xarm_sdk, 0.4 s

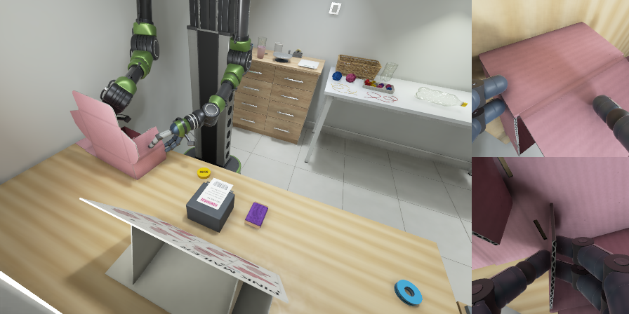R 568 -135 56, 34 -13 -93, 37 93 0, 0, tips 0 -6 143, 12 9 147, -12 6 145. L 511 99 89, 50 -59 -63, 78 -1 63, 75, tips 0 46 145, 12 -45 146, -12 -47 147. Base. Camera 1028 608 619, -72 -26 -64, -39 92 7
right.set_servo_cartesian([567.8, -135.2, 56.0, 179.8, 21.2, 158.2])
right.set_gripper_position(0)
right.move_thumb(0.0, -5.7, 142.7)
right.move_index(11.5, 8.9, 147.1)
right.move_middle(-11.5, 6.2, 145.2)
left.set_servo_cartesian([510.5, 98.9, 89.2, 135.2, 27.1, 65.2])
left.set_gripper_position(508)
left.move_thumb(0.0, 46.3, 145.5)
left.move_index(11.5, -45.0, 146.2)
left.move_middle(-11.5, -47.4, 146.5)
base.move(0.0, 0.0, 0.0)

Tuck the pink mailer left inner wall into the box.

right.set_servo_cartesian([564.8, -136.2, 44.9, 180.2, 20.1, 158.5])
right.move_thumb(0.0, 19.0, 127.4)
right.move_index(11.5, -15.9, 133.3)
right.move_middle(-11.5, -15.0, 134.6)
left.set_servo_cartesian([513.8, 97.8, 90.9, 132.2, 25.9, 62.8])
left.set_gripper_position(507)
left.move_thumb(0.0, 45.9, 145.5)
left.move_index(11.5, -47.9, 146.3)
left.move_middle(-11.5, -46.5, 146.0)
base.move(-0.1, 0.0, 0.0)
